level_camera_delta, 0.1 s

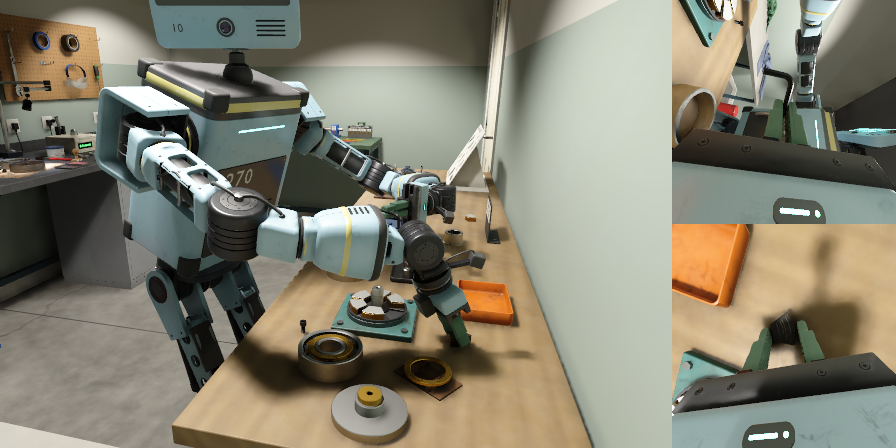R 229 456 776, 41 90 14, 31 1 -95, 37. L 126 302 1076, -78 0 -62, 1 -100 -1, 6. Base. Camera 478, 0 30 96, 100 0 0

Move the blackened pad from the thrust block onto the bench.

R497493499500500500506 L500494500500500500494 B500500500
